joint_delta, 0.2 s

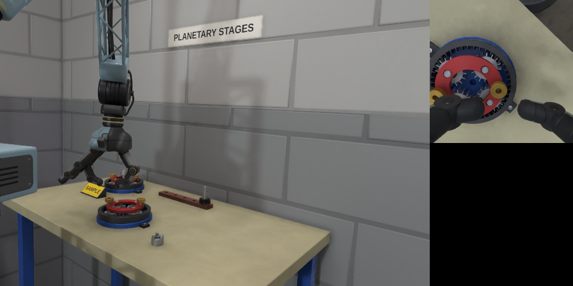R joints 24 32 28 129 -27 27 -81, 539 10 103, -4 4 -100, -29 96 5, 35, tips 0 -30 157, 30 124 158, 0 28 160, -30 125 157. Torso joints 582. Base. Camera -239 -569 348, 94 31 -11, 32 -95 5

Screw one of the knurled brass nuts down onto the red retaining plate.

R504498505498504506496499t500500500i500501499m500500500r500500500
